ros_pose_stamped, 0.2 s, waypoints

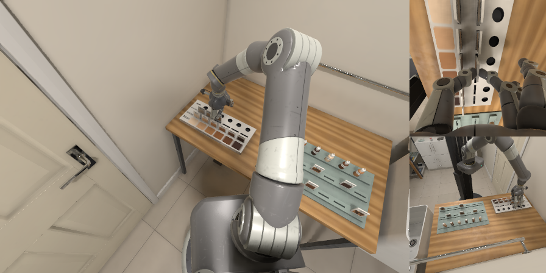R 672 16 98, 9 -7 -99, 77 -62 12, 0, tips 0 -12 176, 30 95 176, 0 10 178, -30 95 176. Base. Camera 10 151 893, 55 -5 -84, -9 -100 0
pose: {position: {x: 0.6721, y: 0.0156, z: 0.0982}, orientation: {x: 0.901, y: 0.430, z: 0.025, w: 0.053}}
gripper: {position: 0.0000}
thumb: {thumb_x: 0.0000, thumb_y: -0.0125, thumb_z: 0.1755}
index: {index_x: 0.0303, index_y: 0.0947, index_z: 0.1763}
middle: {middle_x: 0.0000, middle_y: 0.0097, middle_z: 0.1777}
ring: {ring_x: -0.0303, ring_y: 0.0945, ring_z: 0.1757}
base: {forward: 0.0000, left: 0.0000, turn_left: 0.000}

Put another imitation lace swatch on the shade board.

pose: {position: {x: 0.6750, y: 0.0165, z: 0.0949}, orientation: {x: 0.901, y: 0.430, z: 0.023, w: 0.052}}
thumb: {thumb_x: 0.0000, thumb_y: 0.0011, thumb_z: 0.1698}
index: {index_x: 0.0303, index_y: 0.0946, index_z: 0.1763}
middle: {middle_x: 0.0000, middle_y: -0.0116, middle_z: 0.1674}
ring: {ring_x: -0.0303, ring_y: 0.0943, ring_z: 0.1759}
base: {forward: 0.0000, left: -0.0001, turn_left: 0.000}
